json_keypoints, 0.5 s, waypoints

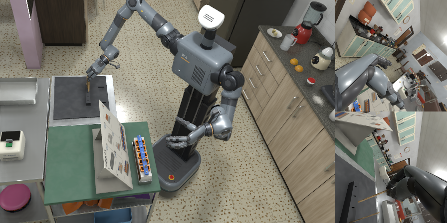R 430 -513 1049, 59 -29 -75, 78 45 43, 0, tips 16 42 123, 24 54 125, 6 44 68, -13 40 60. L 555 217 1364, 34 -93 -16, -92 -36 14, 96, tips 17 13 122, 29 -106 123, 6 -107 125, -18 -107 121. Base. Camera 1258 572 2351, -58 -33 -75, -65 74 17
{"right": {"points": [359.6, -477.7, 1139.3, 422.2, -517.3, 1044.4, 437.8, -508.3, 1053.1], "thumb": [16.4, 41.7, 123.3], "index": [24.1, 54.0, 124.7], "middle": [5.6, 44.2, 67.9], "ring": [-13.3, 40.3, 59.8]}, "left": {"points": [514.2, 327.8, 1382.4, 501.8, 195.5, 1371.6, 608.7, 237.7, 1355.5], "thumb": [16.8, 12.6, 122.0], "index": [29.1, -106.0, 123.5], "middle": [5.6, -106.9, 124.6], "ring": [-18.0, -107.0, 121.0]}, "base": [0.0, 0.0, 0.000]}

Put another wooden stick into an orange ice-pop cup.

{"right": {"points": [354.4, -367.2, 1162.0, 416.6, -406.8, 1066.8, 432.3, -398.0, 1075.6], "thumb": [17.7, 47.4, 121.7], "index": [24.2, 48.5, 122.8], "middle": [5.6, 44.2, 65.6], "ring": [-13.2, 41.3, 58.7]}, "left": {"points": [514.3, 328.2, 1382.3, 501.9, 195.9, 1371.5, 608.8, 238.1, 1355.3]}, "base": [0.1, -0.2, 0.000]}
